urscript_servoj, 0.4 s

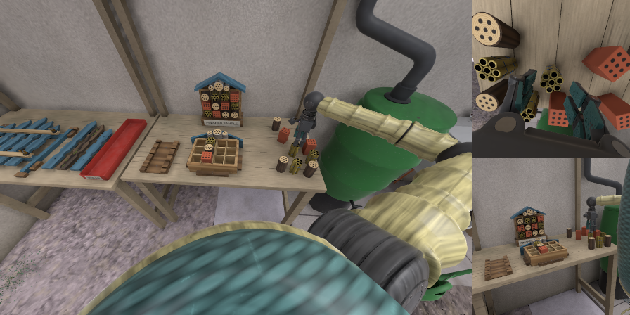R joints 151 96 25 110 -97 -87 -31, 550 -638 129, 0 0 -100, 75 -66 0, 63. Torso joints 711. Head -26 49. Camera 120 -43 736, 58 -28 -76, -44 -90 -1
servoj([2.6268, 1.6679, 0.4318, 1.9198, -1.6877, -1.5225, -0.5360])
rq_move(112)
set_torso([0.711])
set_head([-0.4547, 0.8631])

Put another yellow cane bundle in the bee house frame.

servoj([2.6242, 1.6695, 0.4264, 1.9050, -1.6856, -1.5118, -0.5506])
set_head([-0.4531, 0.8631])
